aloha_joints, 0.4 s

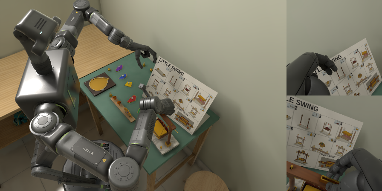R joints 91 42 -94 112 -116 53 -117, 472 -57 249, -8 23 -97, 94 35 1, 6, tips 15 34 125, 24 54 126, 7 56 125, -10 43 56, -22 42 51. L joints 113 76 -113 135 -135 47 -78, 439 207 331, 29 -50 -82, -95 -23 -19, 63, tips 15 -7 125, 23 -86 126, 7 -85 125, -10 -40 66, -21 -39 60. Torso joints 355. Base. Camera 297 -648 1110, 9 63 -77, 99 -13 0
[1.973, 1.325, -1.974, 2.358, -2.360, 0.813, -1.367, 0.66, 0.015, -0.007, 0.125, 0.023, -0.086, 0.126, 0.007, -0.085, 0.125, -0.010, -0.040, 0.066, -0.021, -0.039, 0.060, 1.580, 0.738, -1.644, 1.949, -2.025, 0.928, -2.049, 0.06, 0.015, 0.034, 0.125, 0.024, 0.054, 0.126, 0.007, 0.056, 0.125, -0.010, 0.043, 0.056, -0.022, 0.042, 0.051, 0.355, 0.000, 0.000, 0.000]

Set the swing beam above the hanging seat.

[1.973, 1.325, -1.974, 2.358, -2.360, 0.814, -1.368, 0.66, 0.015, -0.008, 0.125, 0.023, -0.086, 0.126, 0.007, -0.085, 0.125, -0.010, -0.040, 0.066, -0.021, -0.039, 0.060, 1.583, 0.741, -1.643, 1.956, -2.023, 0.933, -2.046, 0.13, 0.015, 0.030, 0.125, 0.025, 0.058, 0.126, 0.007, 0.060, 0.125, -0.010, 0.043, 0.056, -0.022, 0.042, 0.051, 0.355, 0.000, 0.000, 0.000]
